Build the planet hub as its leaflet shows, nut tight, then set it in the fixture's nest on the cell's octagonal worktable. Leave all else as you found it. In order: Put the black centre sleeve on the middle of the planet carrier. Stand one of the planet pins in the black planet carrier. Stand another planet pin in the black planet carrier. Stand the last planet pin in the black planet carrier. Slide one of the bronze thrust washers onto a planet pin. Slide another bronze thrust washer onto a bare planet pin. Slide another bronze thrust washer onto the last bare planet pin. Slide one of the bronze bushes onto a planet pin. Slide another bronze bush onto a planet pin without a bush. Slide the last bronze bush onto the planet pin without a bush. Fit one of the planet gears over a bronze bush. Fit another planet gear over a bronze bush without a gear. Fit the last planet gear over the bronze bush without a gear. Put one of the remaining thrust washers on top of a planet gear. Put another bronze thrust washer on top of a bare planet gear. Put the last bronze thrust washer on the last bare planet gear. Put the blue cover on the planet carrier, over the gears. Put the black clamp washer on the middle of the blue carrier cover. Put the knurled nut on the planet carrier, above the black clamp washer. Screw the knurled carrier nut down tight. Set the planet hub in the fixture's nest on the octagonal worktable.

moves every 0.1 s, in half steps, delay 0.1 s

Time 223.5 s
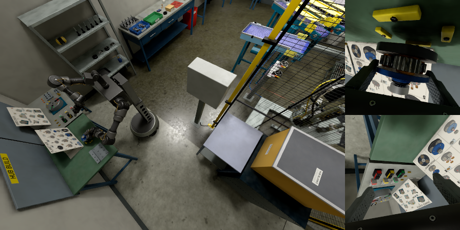C564 R185788408432571484502480402110e207687436 L196829339414542470533500406087e308783320

L516488510500510502500
L529484522500520502500
L547480533500530502500
L556478539500536502500
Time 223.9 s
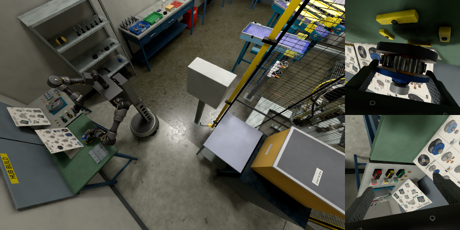C564 R184788408432571484502480402110e207687436 L199828341412542477525500403087e311782318

R503498503500500502500 L563478543498540501500
L563478545498542501500
R501498502 L565478546500544502500
L565478544500542502500
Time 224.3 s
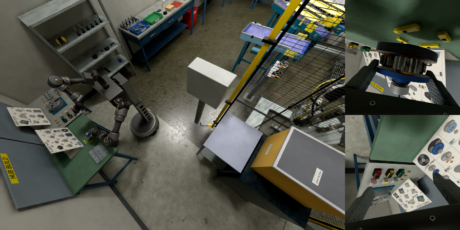C564 R185788408431571484502480402110e207688435 L211825349409542501499500400087e323777312

L565476544500542502500
L567478546500542502500
L569480547500544502500e543466486
L569478545500542502500
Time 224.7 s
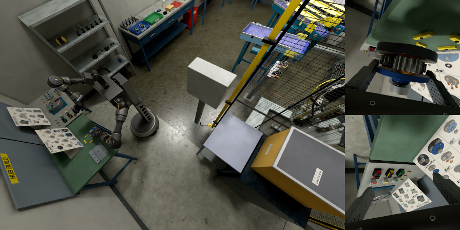C564 R185788408431571484502480402110e207688435 L223822357413542526471500404087e333772309

L568478542500542502500
L569478545502542500500
L570478543502542500500
L572480543500542502500
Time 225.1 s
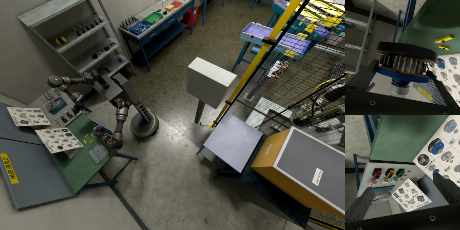C564 R185788408431571484502480402110e207688436 L236819365424542549445500416087e341766306

L572482543500542502500
L572482543500544502500e513476497
L572482541502544500500e505470497
L573484539502542500500
